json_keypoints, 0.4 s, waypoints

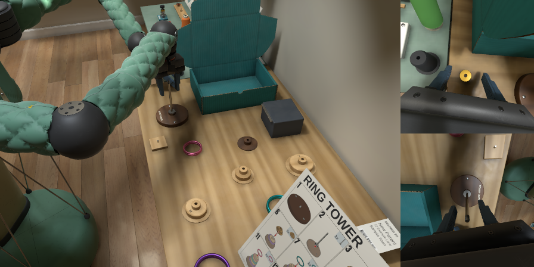R 658 264 127, 0 0 -100, -78 -63 0, 50. L 619 463 35, 57 15 -81, 26 -97 0, 70. Base. Camera 963 -679 816, -15 72 -68, 98 18 -2
{"right": {"points": [658.9, 263.3, 246.7, 685.5, 285.6, 126.7, 631.3, 241.5, 126.8]}, "left": {"points": [551.2, 444.9, 132.5, 630.7, 419.6, 35.3, 607.5, 506.5, 35.3]}, "base": [0.0, 0.0, 0.000]}

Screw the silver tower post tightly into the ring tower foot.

{"right": {"points": [644.5, 271.8, 243.8, 681.5, 289.6, 125.8, 643.6, 230.8, 125.7]}, "left": {"points": [551.2, 444.8, 132.6, 630.7, 419.4, 35.4, 607.5, 506.4, 35.3]}, "base": [-0.1, 0.2, 0.000]}
